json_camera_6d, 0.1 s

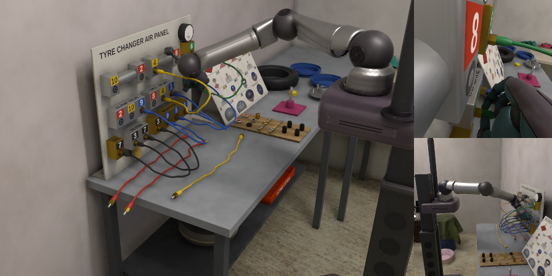R -70 -187 1770, -33 57 76, 59 -50 63, 0, tips 13 36 105, 18 58 108, 7 45 62, -10 43 56, -22 42 51. Base. Camera 1616, 1 -89 -45
{"arm": {"position": [-0.070, -0.187, 1.770], "rotation": [-0.735, -0.655, 0.175, 0.595, -0.498, 0.631], "gripper": 0.000, "thumb": [0.013, 0.036, 0.105], "index": [0.018, 0.058, 0.108], "middle": [0.007, 0.045, 0.062], "ring": [-0.010, 0.043, 0.056], "little": [-0.022, 0.042, 0.051]}, "base": [0.000, 0.000, 0.000]}

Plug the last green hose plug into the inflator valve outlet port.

{"arm": {"position": [-0.072, -0.188, 1.767], "rotation": [-0.740, -0.653, 0.164, 0.584, -0.501, 0.639], "gripper": 0.000, "thumb": [0.020, 0.055, 0.093], "index": [0.023, 0.036, 0.093], "middle": [0.007, 0.045, 0.062], "ring": [-0.010, 0.043, 0.056], "little": [-0.021, 0.041, 0.052]}, "base": [0.000, 0.000, 0.001]}
